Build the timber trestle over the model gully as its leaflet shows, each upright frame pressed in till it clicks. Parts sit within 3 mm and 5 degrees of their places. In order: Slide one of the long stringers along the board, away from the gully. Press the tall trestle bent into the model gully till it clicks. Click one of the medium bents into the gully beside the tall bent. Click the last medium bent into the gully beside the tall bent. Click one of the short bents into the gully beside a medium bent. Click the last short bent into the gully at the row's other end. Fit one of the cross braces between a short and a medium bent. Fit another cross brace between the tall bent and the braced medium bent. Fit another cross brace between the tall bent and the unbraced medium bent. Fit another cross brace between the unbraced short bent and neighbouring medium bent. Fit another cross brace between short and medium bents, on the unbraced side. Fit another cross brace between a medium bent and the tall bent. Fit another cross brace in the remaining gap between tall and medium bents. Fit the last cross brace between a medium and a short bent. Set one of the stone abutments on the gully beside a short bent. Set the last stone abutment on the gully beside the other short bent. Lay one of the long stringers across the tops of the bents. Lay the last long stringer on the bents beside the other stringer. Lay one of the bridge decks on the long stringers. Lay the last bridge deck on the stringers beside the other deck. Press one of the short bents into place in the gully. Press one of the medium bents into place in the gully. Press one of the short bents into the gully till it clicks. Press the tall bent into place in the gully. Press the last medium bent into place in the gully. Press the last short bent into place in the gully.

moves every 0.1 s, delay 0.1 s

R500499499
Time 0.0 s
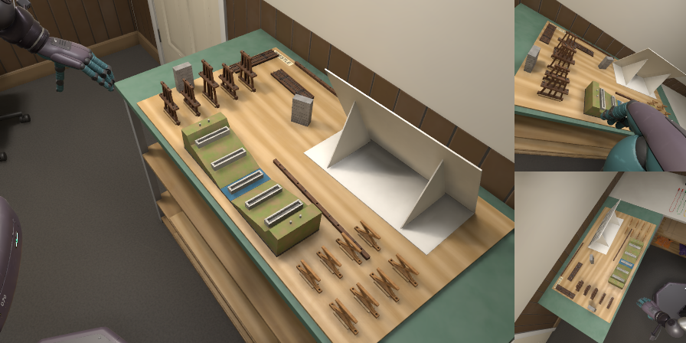C548 R397651463500600500598500520096t515488623i521606624m504606625r487607622l472604602e353553380

hold
Ri501500500r500489501l500498501
Ri502500500m501500500r500458494l502476507
Rm502500500r502437467l506446496
Rr503452448l507440467
Ri501500500l505464455
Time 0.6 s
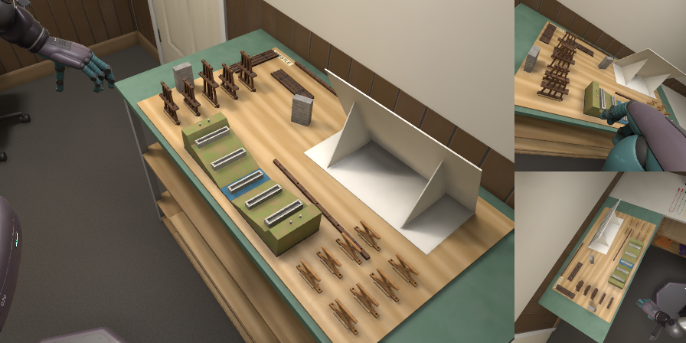C548 R397651463500600500598500520096t515488623i523605624m505606625r488560612l474574609e353553380

Rl501491466
Rl500501486
Rr500500498l500501496
Rr500500496l500501497
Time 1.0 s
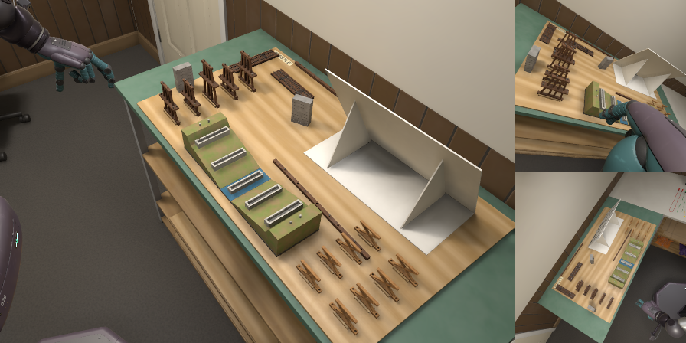C548 R397651463500600500598500520096t515488623i524605624m506606625r490540570l479538562e353553380

Rr500500498l500500498e509498501
Rr500500498e515497501
hold
hold
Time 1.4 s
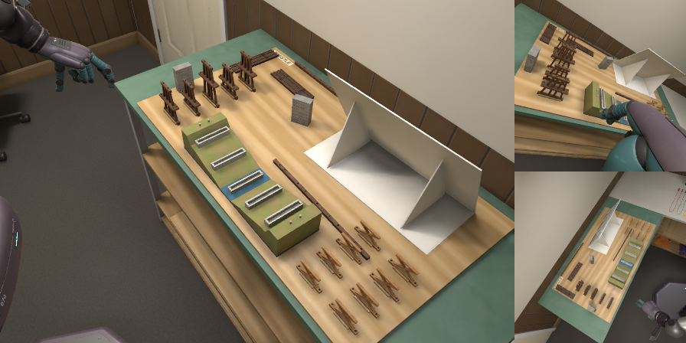C548 R397651463500600500598500520096t515488623i524605624m506606625r490540567l478539559e355553380

Rr500500499
hold
hold
B502501503
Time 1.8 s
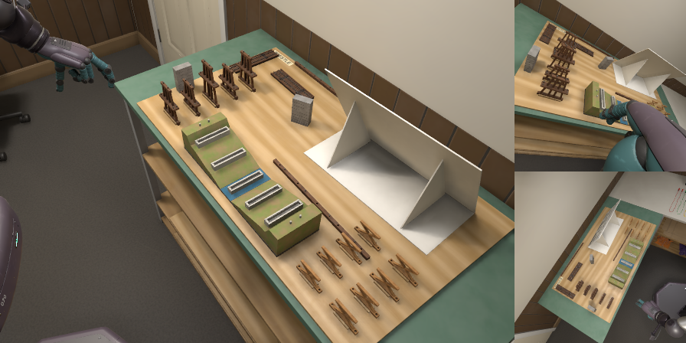C548 R397651463500600500598500520096t515488623i524605624m506606625r490540566l478539559e357552380

B509505513
B520512528
B532520543
B541526556
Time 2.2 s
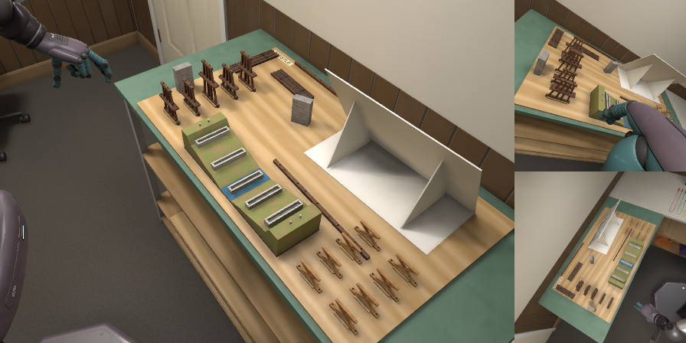C548 R394651469500600500597500526096t515488623i524605624m506606625r490540566l478539559e358552383

B546529565
B548531568
B547530567
B543528562
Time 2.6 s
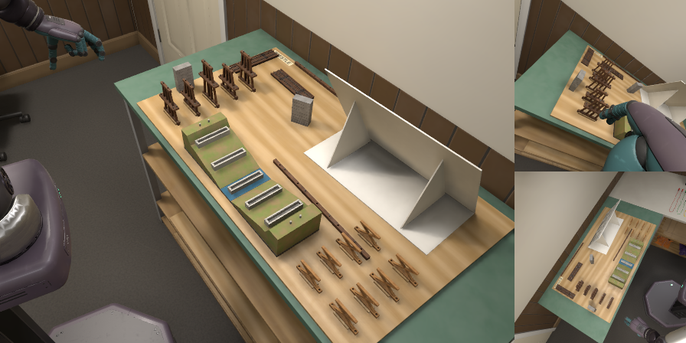C548 R383651492500600500590500544096t515488623i524605624m506606625r490540566l478539559e364552399

B536523552
B527517538
B516509523
hold
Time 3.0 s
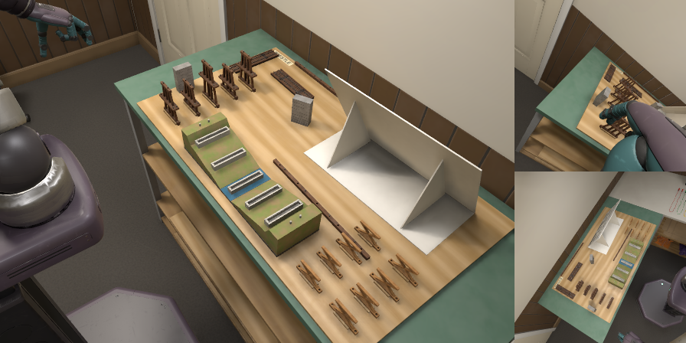C548 R372651506500600500583500556096t515488623i524605624m506606625r490540566l478539559e367552413

hold
hold
hold
hold
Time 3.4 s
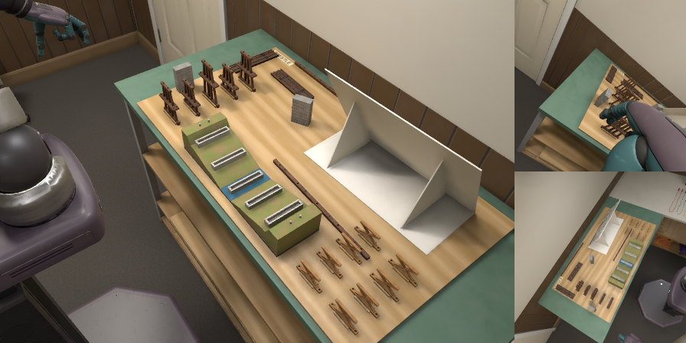C548 R371651506500600500582500557096t515488623i524605624m506606625r490540566l478539559e367552414

hold
hold
R512500494t500503501i500496501m500497500
R525501488t500512501i500485501m500488500
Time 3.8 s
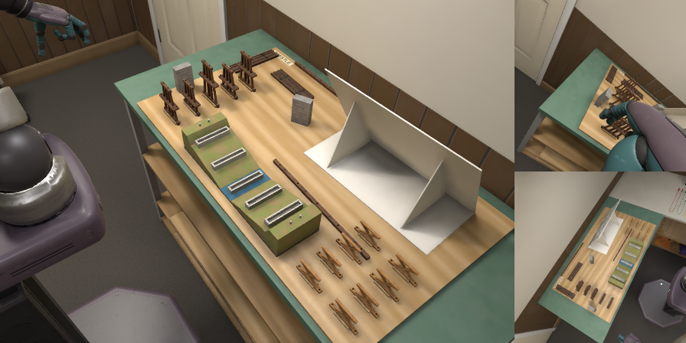C548 R371651506500600500582500557096t515488623i524605624m506606625r490540566l478539559e367552414

R543502480m500488500
R555504475t500512500i500489500m500488500
R563505471t500511500i500489500m500488500
R566506470t500513500i500489500m500488500
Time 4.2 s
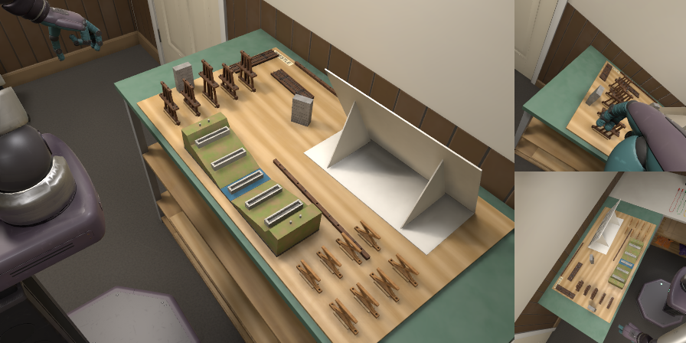C548 R382652501500600500582500557076t515501624i524590626m506593625r490540566l478539559e371549411

R567505469500501500500t500513500i500489500m500488500
R567505469t500511500i500488500m500488500
R567506468t500510500i500488500m501488500
R567506468t500509500i500494500m501489500
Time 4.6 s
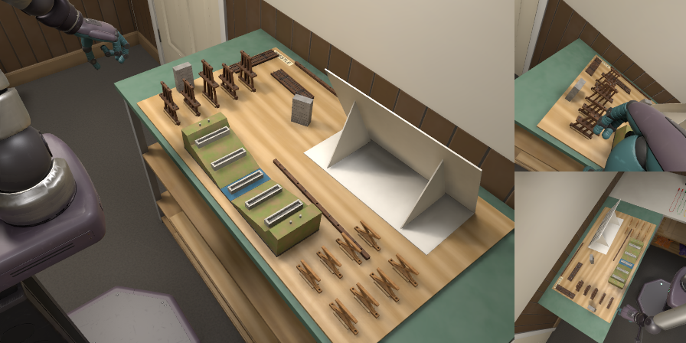C548 R406654491500600500583500556041t515518624i524573626m506575625r490540566l478539559e379545406

R566506468t500509500i500495500m500495500
R566505469t500503500m500496500
R567506469i500498500m500499500
R567506469t500504499i500497499m500496499
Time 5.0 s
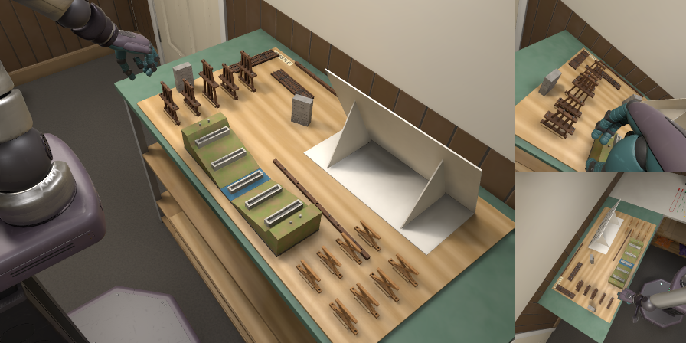C548 R428656481500600500583500556025t515526625i524566626m506566625r490540566l478539559e385542403

R567506468t500502500i500500499m500499500
R567505468
R567505468i500501500m500501500
R567505469
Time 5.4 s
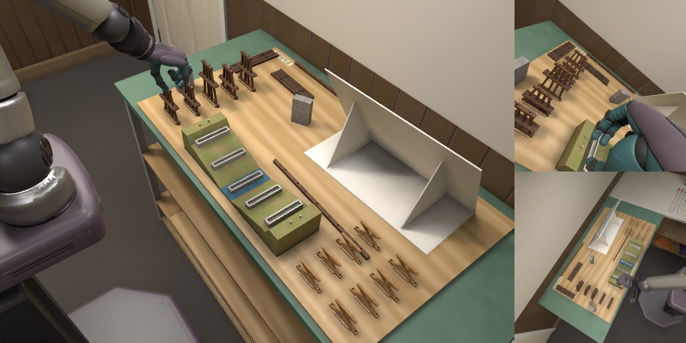C548 R450658471499600500583501556023t515528624i524565625m506565625r490540566l478539559e393542404

R566505469500501499500
R565505470
R565505470
R565505469e551505489
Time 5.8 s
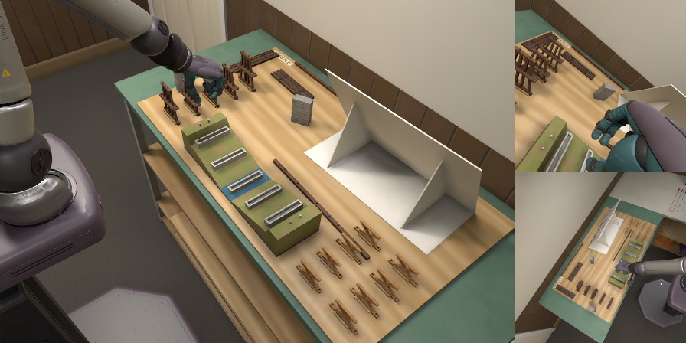C548 R471660461500600499583500556023t515527625i524565625m506565625r490540566l478539559e405542404

R566505469501501500500e553506483
R566505468
R567505467
R567504467
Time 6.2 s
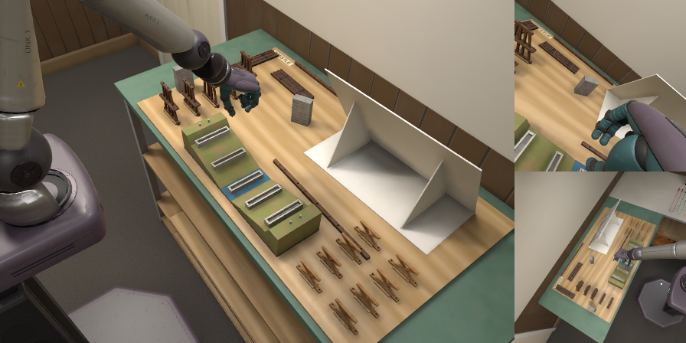C548 R492662452500600500583501556023t515527625i524565625m506565625r490540566l478539559e422544400

R567504467
R566505468
R560505471
R551505475
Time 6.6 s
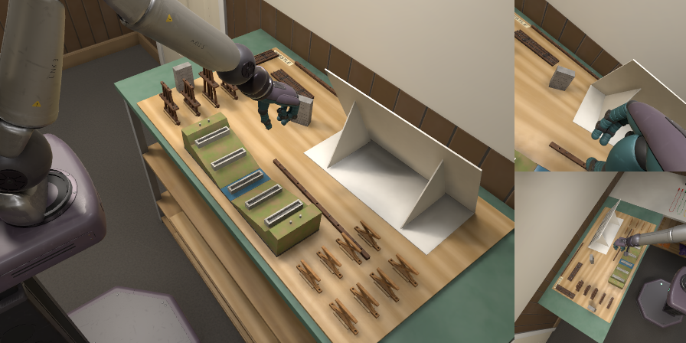C548 R514664442500600500583501555023t515527625i524565625m506565625r490540566l478539559e440549388

R534503482
R518501490
hold
hold
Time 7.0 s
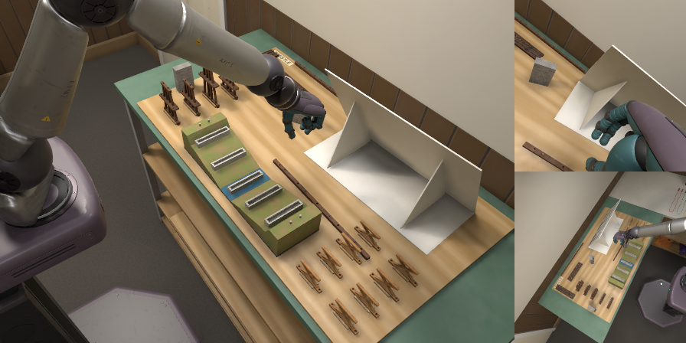C548 R525666436500600500583500555023t515527625i524565625m506565625r490540566l478539559e450555380

R499500499500501500500
hold
R499499499
R499500499
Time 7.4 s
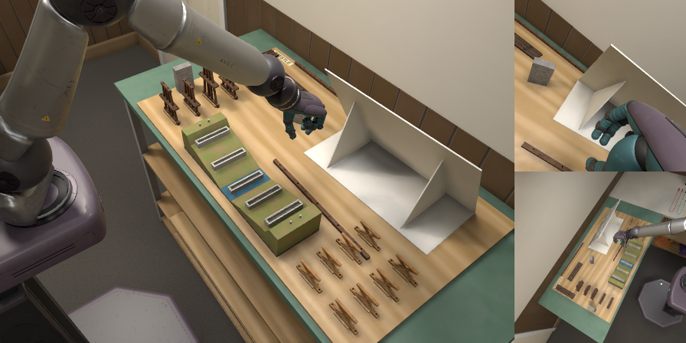C548 R525666436500600500584500555023t515527625i524565625m506565625r490540566l478539559e450555380

R499504499e500505501
R499511500e500512501
R499520500e500521501
R499527500e501527501
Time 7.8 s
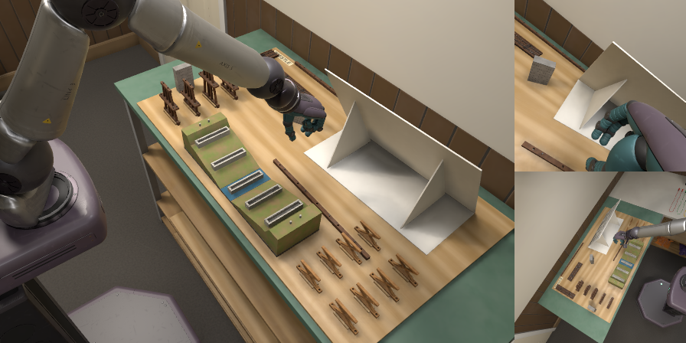C548 R525668436500600500584500555023t515527625i524565625m506565625r490540566l478539559e450556381

R500533499e503531502
R499533499e503531502
R499531499e502530501
R499528499e501529501
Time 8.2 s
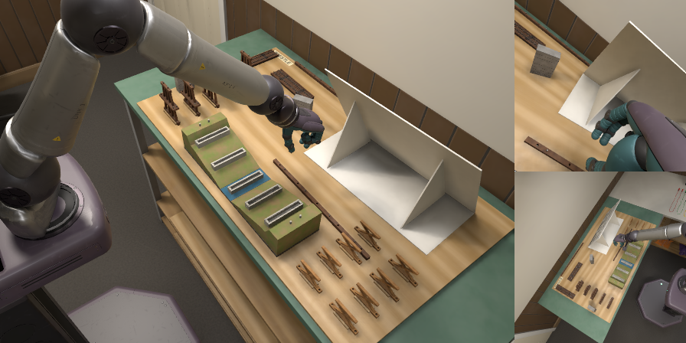C548 R525678436500600500584500555023t515527625i524565625m506565625r490540566l478539559e451565381

R500527499e501528500
R500527499e501528500
R500526500e500528500
R499528500e500529500
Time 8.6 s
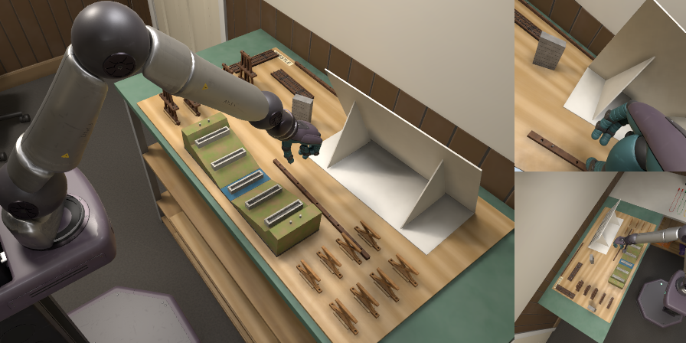C548 R525688436500600500584500555023t515527625i524565625m506565625r490540566l478539559e451574381

R499528500e500529500
R499528499e500529500
R499526499e499528500
R499521499e497526498
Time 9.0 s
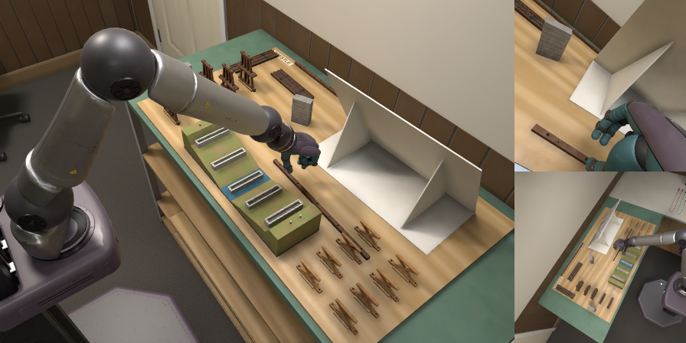C548 R525697436500600500584500555023t515527625i524565625m506565625r490540566l478539559e451584381

R499513499e497519498
hold
hold
hold
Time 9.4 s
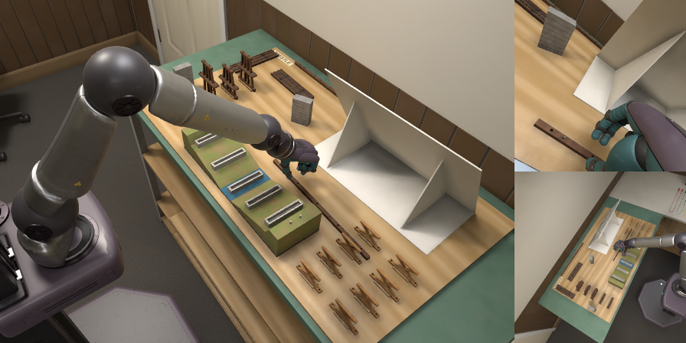C548 R525701436500600500584500555023t515527625i524565625m506565625r490540566l478539559e450590380

hold
R500509500
R500516501
R499521501
R499520500
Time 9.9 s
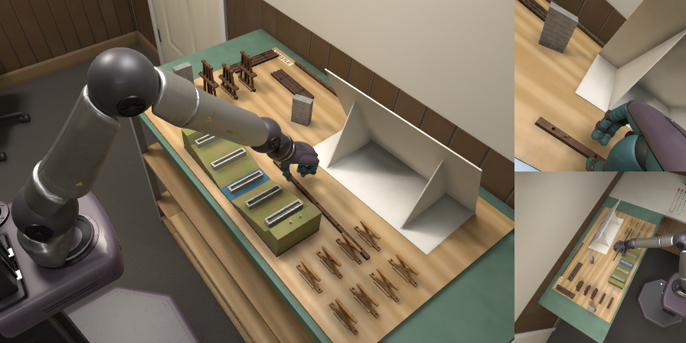C548 R525704437500600500584500555023t515527625i524565625m506565625r490540566l478539559e451591381

R499514499
hold
R500502499500500499500
hold
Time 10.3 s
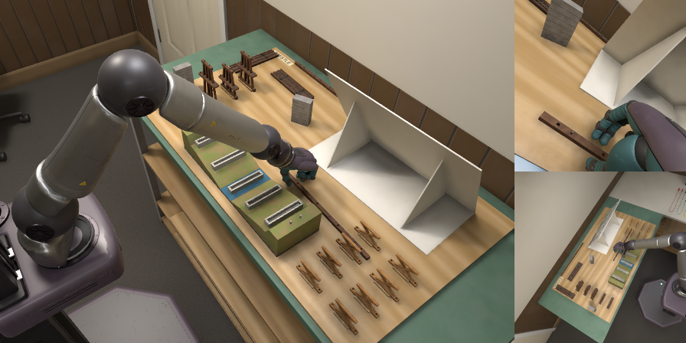C548 R525709437500600500584500555023t515527625i524565625m506565625r490540566l478539559e453593383

hold
hold
Rt500506500i500497500m500495500
hold
Ri500497500m500495500
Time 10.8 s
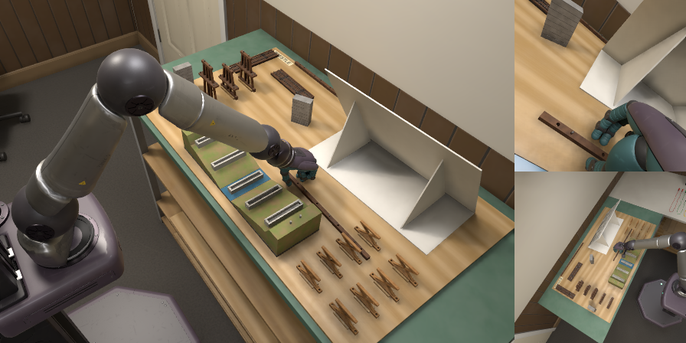C548 R525709436500600500584500555022t515528625i524565625m506564625r490540566l478539559e453593384

Rt500506499i500496500m500495500
Rt500506499m500495500
Rt500505500i500496500m500495500
Rt500499500i500496500m500499500
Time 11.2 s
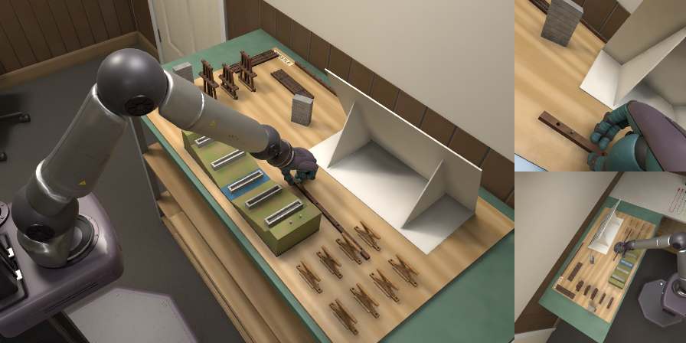C548 R525709436500600500584500555010t515534624i524560625m507558625r490540566l478539559e453593384

hold
Ri500496500m500500499
Rt500503499i499500500m500498499
Rt500509498i499498499m499495498r500501499l501501499
Rt501514496i499496498m499493497r500500497l501500497
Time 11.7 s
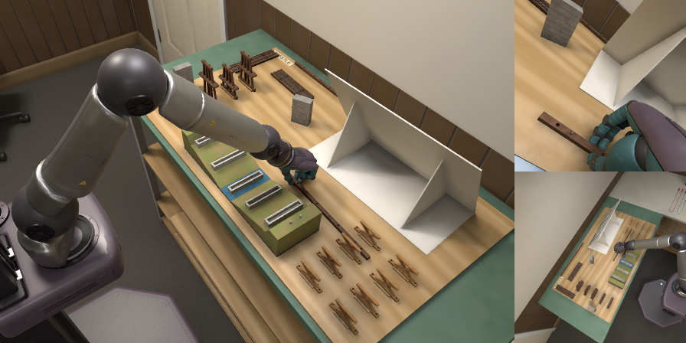C548 R525709437500600500584500555008t515534624i524556625m507557625r490540566l478539559e453593384

Rt501515495i499494498l501500497
Rm500493497r500500497l501500497
Rr500500497
Rt501513496r500500497l500500498
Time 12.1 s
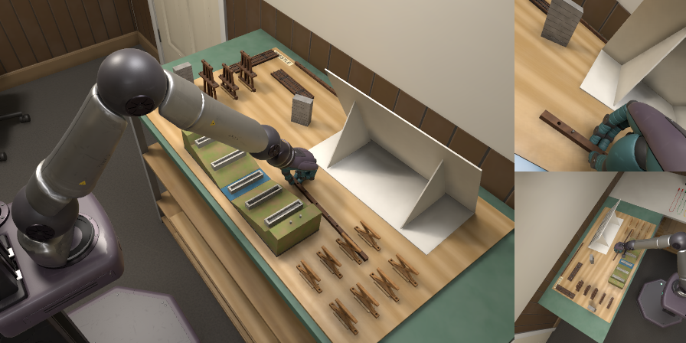C548 R525709436500600500584500555005t515536624i523556625m506556625r490540563l479539556e453593384

R499500499r500500497l500500498
hold
Rr500501497l500501498
hold
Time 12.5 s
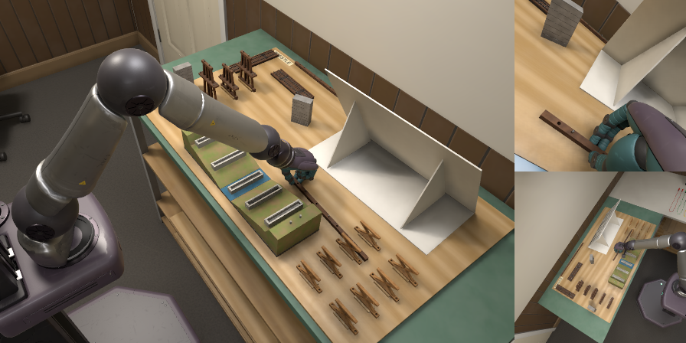C548 R525709436500600500584500555005t515536624i523557625m507556625r491540559l479539554e453593384

hold
R493499507r499501499l500501499
R488498516
R481498527
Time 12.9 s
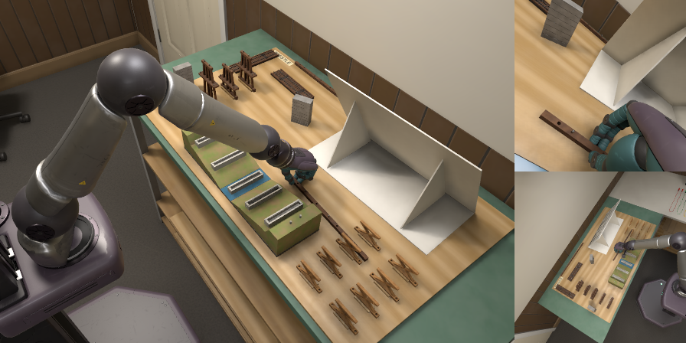C548 R525709437500600500584500555005t515536624i523557625m507556625r490541557l479540552e453593384

R477499533r500501499l500501499
R475499537
R474499539
R477499541
